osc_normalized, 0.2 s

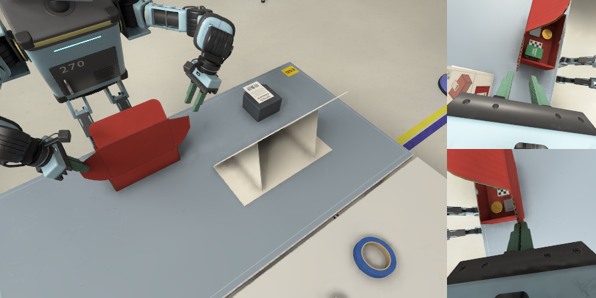R 634 -165 192, -2 48 -87, 100 1 -2, 2. L 627 202 236, 0 -49 -87, -100 -2 1, 34. Base. Camera 1236 -95 879, -50 34 -80, 56 83 0

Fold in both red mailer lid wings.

[0.000, 0.000, 0.000, 0.000, 0.000, 0.000, 1.00, 0.036, -0.074, -0.110, 0.000, -0.002, -0.023, 0.38, 0.000, 0.000, 0.000]
